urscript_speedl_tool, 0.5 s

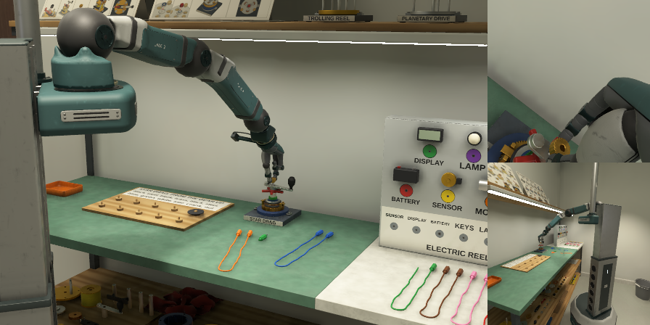R 92 507 1915, 1 100 2, 57 -2 82, 8, tips 15 29 124, 15 60 126, 7 44 69. Base. Camera 1462, 0 23 97, 100 0 0

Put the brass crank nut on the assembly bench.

speedl(in_tool([0.080, -0.102, 0.000, -0.01, 0.00, -0.11]), a=5)
rq_move(255)
set_thumb([-0.002, 0.001, -0.001])
set_index([0.000, 0.000, 0.000])
set_middle([0.000, 0.000, -0.008])
set_base([0.000, 0.000, 0.000])
